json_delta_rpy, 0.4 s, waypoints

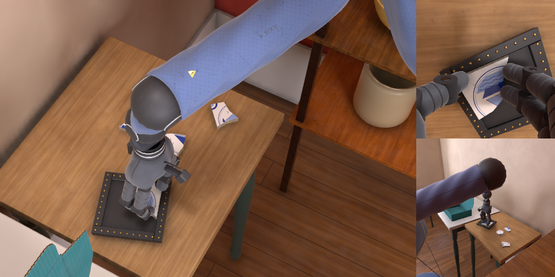R 649 183 52, 0 1 -100, -36 93 1, 39, tips 0 -32 176, 15 30 178, -15 30 178. Base. Camera 48 484 1311, 44 -32 -84, -56 -83 2

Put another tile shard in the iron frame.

{"arm": {"position": {"x": 0.4, "y": -0.1, "z": 4.6}, "grip": 0.27, "thumb": {"thumb_x": 0.0, "thumb_y": -1.1, "thumb_z": 0.2}, "index": {"index_x": 0.0, "index_y": 0.9, "index_z": 0.3}, "middle": {"middle_x": 0.0, "middle_y": 1.3, "middle_z": 0.2}}, "base": {"forward": -0.2, "left": -0.7, "turn_left": 0.0}}
